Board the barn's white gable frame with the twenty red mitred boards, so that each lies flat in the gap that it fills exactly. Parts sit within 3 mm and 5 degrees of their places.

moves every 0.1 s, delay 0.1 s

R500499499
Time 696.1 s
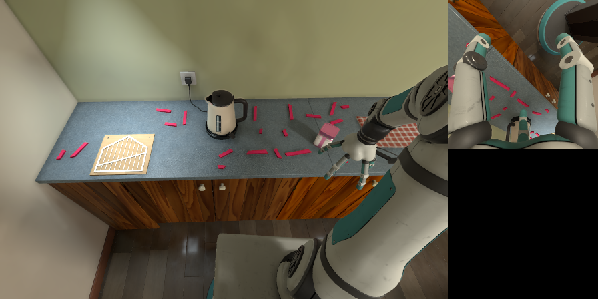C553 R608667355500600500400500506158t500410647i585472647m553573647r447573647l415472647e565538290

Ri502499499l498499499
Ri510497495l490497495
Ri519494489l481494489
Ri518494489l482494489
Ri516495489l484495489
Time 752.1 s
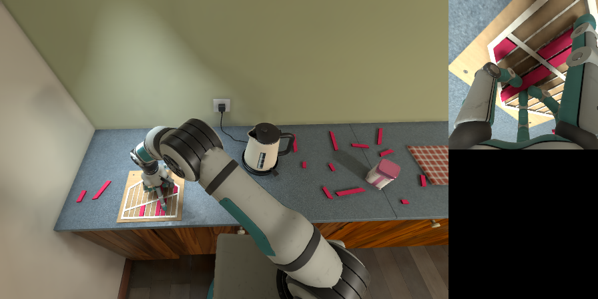C553 R427722360500600498400500495017t500483633i607465635m509514633r490513633l393466634e484588314

R501503499t500501500r500499500
R501502499
R501502499t500499500m500501500r500501500
Rm501501500r499501500
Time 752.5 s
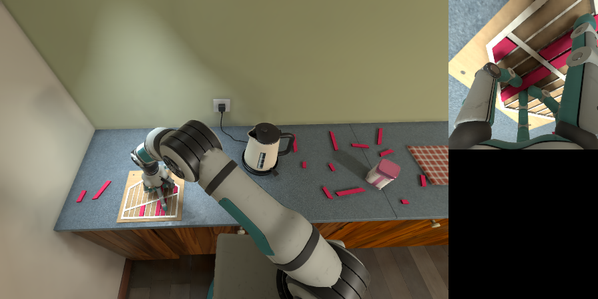C553 R427724360500600498400500495017t500483633i607465635m509514633r490513633l393466634e483589314

Rt500498500
Rt500496500i503499498m503503500r497503500l498499498
Ri504499496m503503500r497503500l496498497
Ri504499496r498503500l496498496
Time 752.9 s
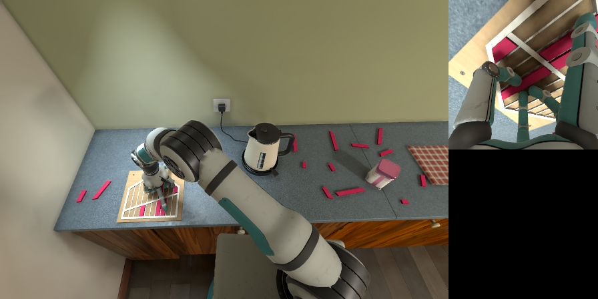C553 R427724360500600498400500495024t500480633i609464633m512516633r488516633l391465633e483589314

R501496499i504499496l497499497
R503491501i504499496l498499498
R508486505500504500500i504499497l498499498
R517482513500515500500i504499496l496499496
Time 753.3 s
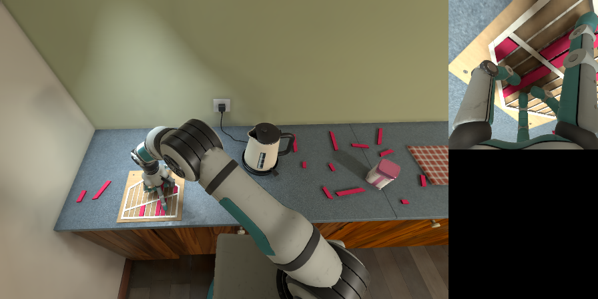C553 R428721361500600498400500497027t500479633i608465633m513517633r487517633l390464632e485587314

R524482520500526500500
R529487524500534500500i503499497l496499496
R530491525500538500500l497499498
R529495524500539500500
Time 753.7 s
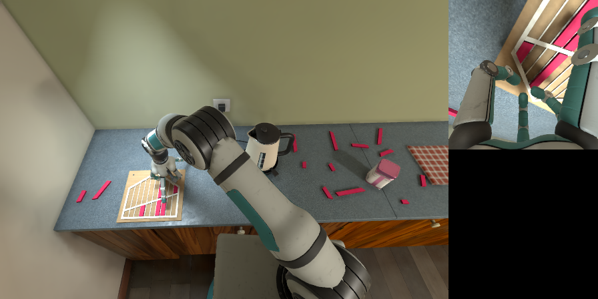C553 R439715371499600498410500543027t500479633i613463629m513517633r487517633l389464631e491582319

R528496523500539500500l498499498
R527498522501540500500
R526498521501540499500
R525499520500539499500
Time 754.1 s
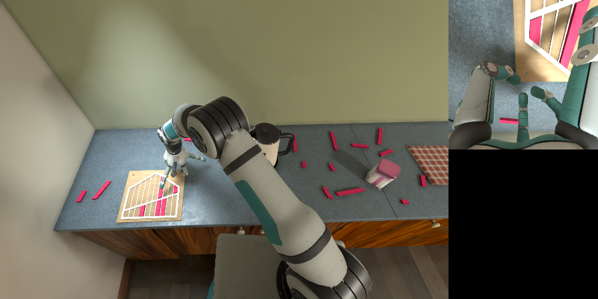C553 R451715381499600499450500587027t500479633i613463629m513517633r487517633l387463629e498581324

R524499520500539500500
R524499520501540500500
R524499520501540499500
R524499519500540499500
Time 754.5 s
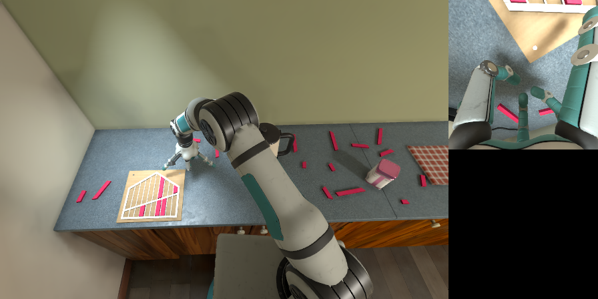C553 R461715390499600500507500600027t500479633i613463629m513517633r487517633l387463629e503582328

R524499519500540500500
R525498520500539500500
R526498522500539500500
R526499522500540500500
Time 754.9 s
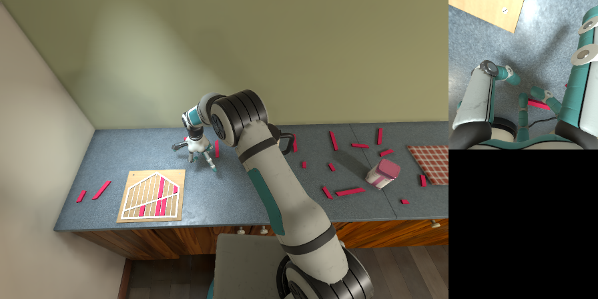C553 R471715400499600500562501578027t500479633i613463629m513517633r487517633l387463629e508584332

R527501522500540499500
R529502524500539499500
R530505525501538500500
R529509523501534500500
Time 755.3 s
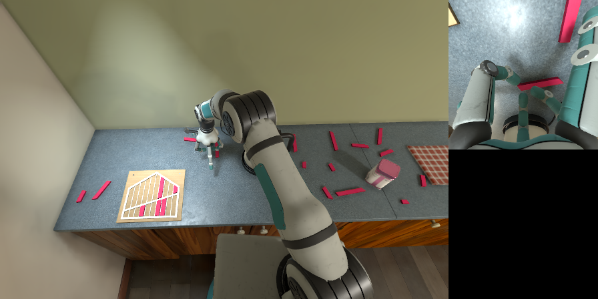C553 R483716410500600500595500530027t500479633i613463629m513517633r487517633l387463629e515589337

R523512519501526500500
R514513511500514500500
R506511504500505500500
hold
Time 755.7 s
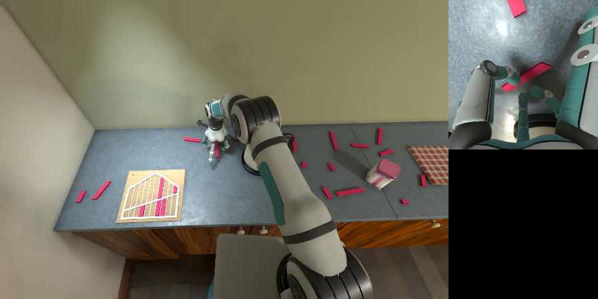C553 R490722416500600499600500505027t500479633i613463629m513517633r487517633l387463629e517596341

R501500499
hold
hold
R501503499
R501506499
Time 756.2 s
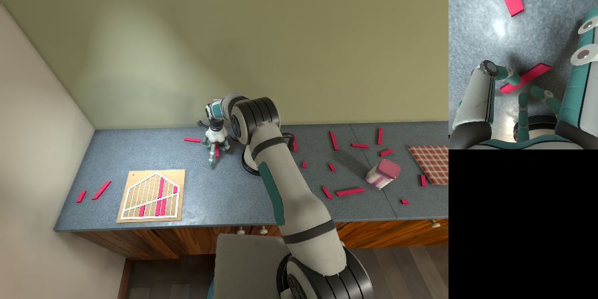C553 R490723416500600500600500505027t500479633i613463629m513517633r487517633l387463629e518597341

R501507499
R501506499
R501504499
R501501499t500502500m499498500r501498500
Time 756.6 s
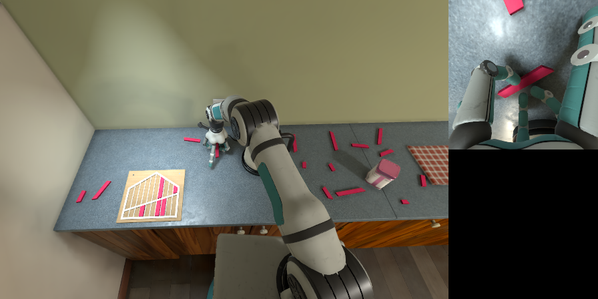C553 R490726416500600500600500505027t500479633i613463629m513517633r487517633l387463629e517599342

Rt500505500m497496500r503496500
R501499498t500505500r503496500
Rt500505500m497496500r503496500
Rt500505500m497496500r503496500
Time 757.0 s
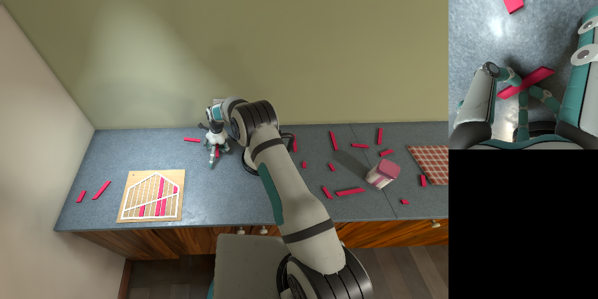C553 R490726416500600500600500505018t500483633i613463629m510514633r490514633l387463629e517599342

Rt500501499m499499499r501499499
Ri497501503l501501501
R501498498i496501504l502501502
R499490497i495501504l502501502
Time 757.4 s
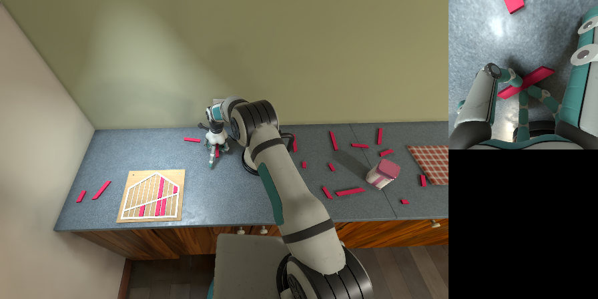C553 R490726416500600500600500506017t500484633i612464630m510514633r491514633l388464630e517599342

R494482494i498501502l503501502
R480476484
R466474473i498501501r499499499l502501501
R456478466i499500500m500499499l502501502
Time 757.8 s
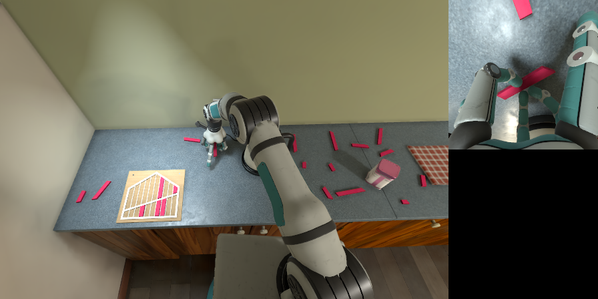C553 R483719411500600500600500506017t500484633i609465632m509514633r491514633l392465633e513590337

R451486462
R450493461i500500501
R450497461500501500500
R449498462
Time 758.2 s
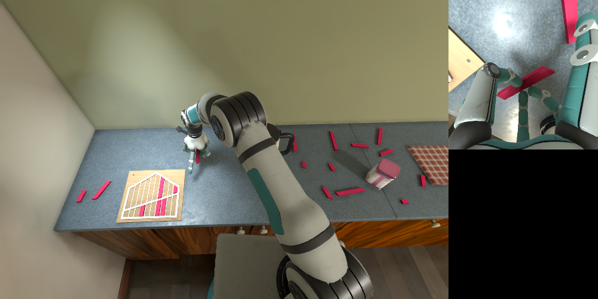C553 R462714396500600500600500505017t500483633i608465633m509514632r490514632l393466634e502584329

R449498461
R450499461i500500499m501499500
R450499461
R449499461i500500499
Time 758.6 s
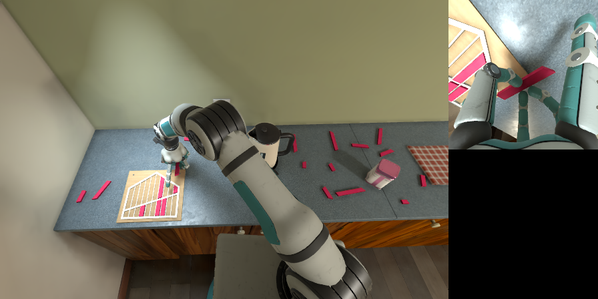C553 R440714379501600500600499505017t500483633i606465635m510514632r490514632l393466635e491585320

R449498461500501501500
R449500461
R450502461
R452506463
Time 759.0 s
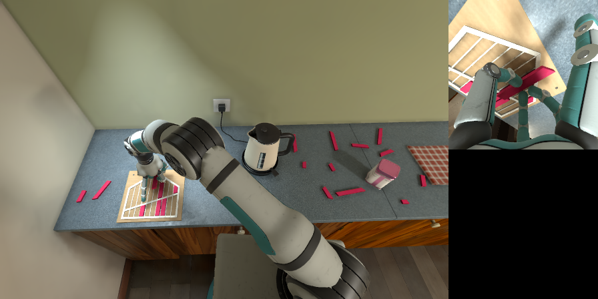C553 R417714363500600500600500504017t500483633i607465634m510514633r490514632l393466635e480590311

R457511467
R472515477
R487514488
R496508495
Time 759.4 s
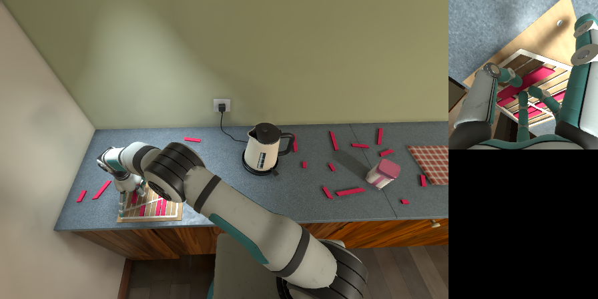C553 R402720351501600500600499504017t500483633i607465634m510514633r490514632l393466635e474600306

hold
hold
hold
R502501499
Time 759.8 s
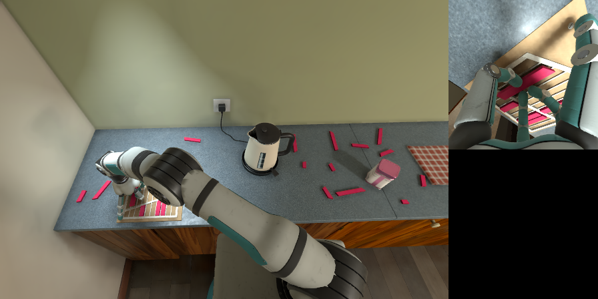C553 R401721351500600500600500504017t500483633i607465634m510514633r490514632l393466635e474601306

R501504499
R501505499
R501505499r500499500
R501504499r500499500
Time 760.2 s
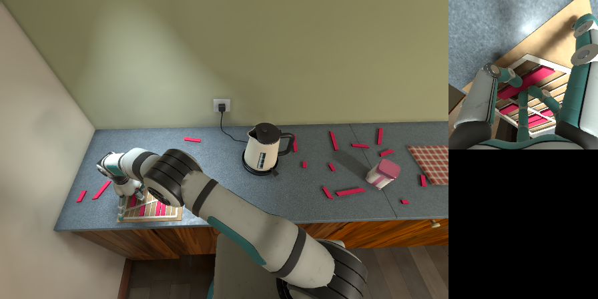C553 R401723351500600500600500504017t500483633i607465634m510514633r490514632l393466635e473603306

R502503499t500499500m500501500r500501500
Rr499501500
Rt500498500m501501500
Rt500498500m501501500r499502500
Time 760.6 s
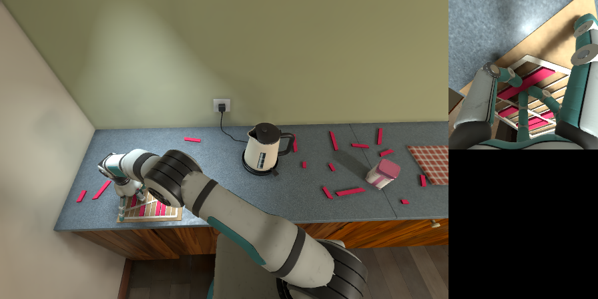C553 R401725351500600500600500504020t500482633i607465634m510514633r489514632l393466634e473603307

Rt500496500m503503500r498503500
hold
hold
R502492499
R505485500
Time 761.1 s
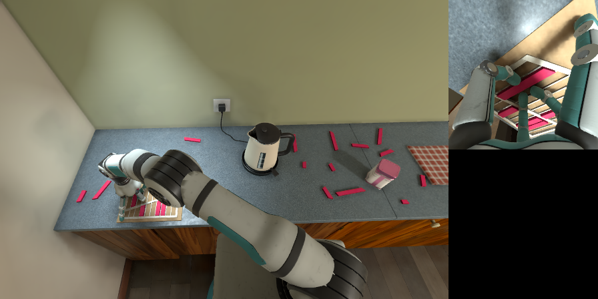C553 R401724351500600500600500504026t500479633i607465634m513517633r488517632l393466634e473603307

R517478503500498500500i502499499l498499499
R531475505500494500500i504499497l496499497
R547476507500488500500i504499497l496498496
R558483507500484500500i504499497l497499497
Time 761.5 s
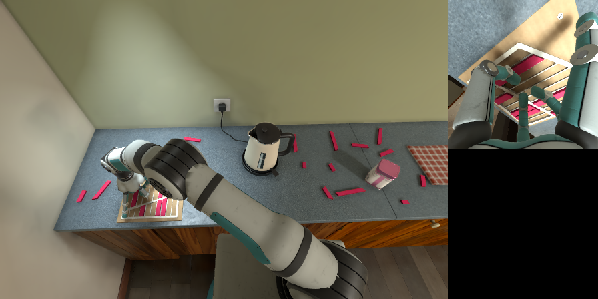C553 R410715353500600500599500510027t500478633i609465632m513517633r488517632l391465633e480587308

R564490505500481500500l497499497
R565494503500478499500
R565497501500477499500
R565498500500476499500l496499496
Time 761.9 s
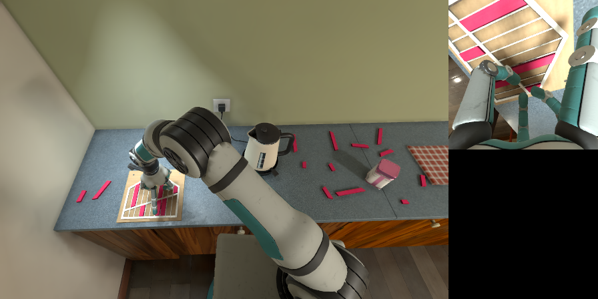C553 R437712355499600500592500539027t500478633i613463629m513517633r488517632l390464632e491572311

R565499499500474499500
R565499498500473499500
R565499497500472499500
R565499497500472499500l498499497
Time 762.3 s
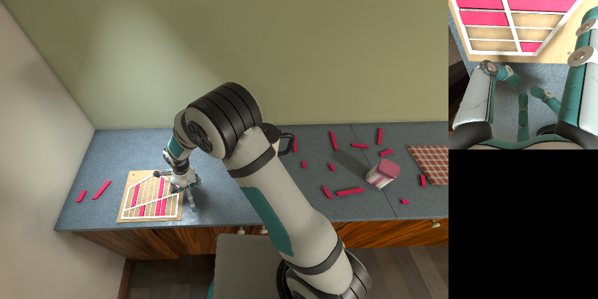C553 R465712355500600500570500571027t500478633i613464629m513517633r488517632l390465632e504562313

R565499497500471500500
R565499497500470500500
R565499497500470499500l498499498
R564499497500469499500l498499498
